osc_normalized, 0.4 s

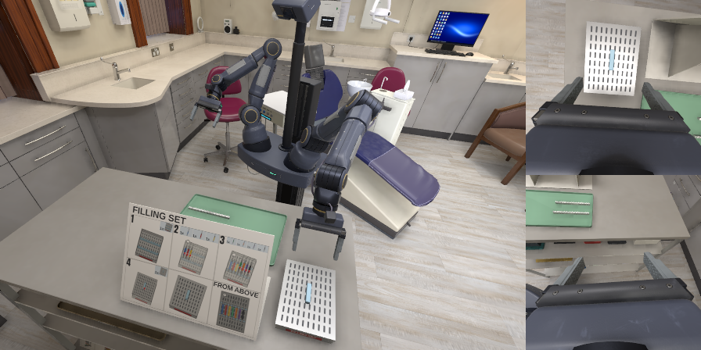R 297 -302 234, 74 20 -64, 38 -91 15, 110. L 563 478 159, 36 16 -92, 41 -91 1, 110. Base. Camera 1024 601 758, -65 -47 -60, -61 79 5

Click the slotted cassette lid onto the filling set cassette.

[0.000, 0.000, 0.000, 0.000, 0.000, 0.000, -1.00, -0.091, -0.055, 0.089, 0.000, 0.000, 0.000, -1.00, 0.000, 0.000, 0.000]
